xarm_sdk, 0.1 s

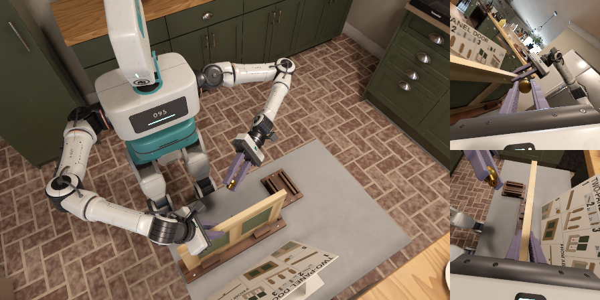R 561 13 260, -2 55 -84, 100 4 0, 19. L 464 110 327, 57 -82 -8, -40 -37 84, 30. Base. Camera 848 -90 1171, -50 24 -83, 46 89 -2
right.set_servo_cartesian([560.6, 12.6, 259.5, 180.0, -33.1, 92.2])
right.set_gripper_position(124)
left.set_servo_cartesian([464.0, 110.0, 327.2, 95.6, -32.4, 32.0])
left.set_gripper_position(201)
base.move(0.0, 0.0, 0.0)

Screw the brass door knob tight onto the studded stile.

right.set_servo_cartesian([560.6, 12.4, 257.6, 180.1, -33.1, 92.2])
right.set_gripper_position(0)
left.set_servo_cartesian([481.1, 118.3, 324.3, 90.3, -26.7, 41.2])
left.set_gripper_position(0)
base.move(-0.2, -0.1, 0.0)
